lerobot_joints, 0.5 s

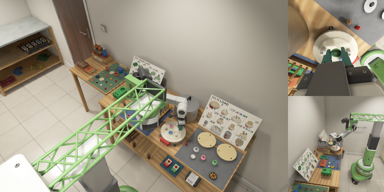R joints -56 74 108 114 -68 -80 -18, 679 -29 922, 0 0 -100, -70 -72 0, 33. Torso joints 526. Base. Camera -229 -530 2305, 50 50 -71, 67 -74 -4
{"j1.pos": -55.9, "j2.pos": 74.0, "j3.pos": 108.2, "j4.pos": 114.3, "j5.pos": -67.6, "j6.pos": -80.4, "j7.pos": -18.5, "grip.pos": 35, "t1.pos": 525.9, "forward.pos": 0.0, "left.pos": 0.0, "turn_left.pos": 0.0}

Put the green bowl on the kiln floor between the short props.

{"j1.pos": -57.9, "j2.pos": 71.8, "j3.pos": 111.8, "j4.pos": 112.6, "j5.pos": -64.4, "j6.pos": -78.0, "j7.pos": -16.5, "grip.pos": 29, "t1.pos": 526.0, "forward.pos": 0.0, "left.pos": -0.1, "turn_left.pos": 0.0}
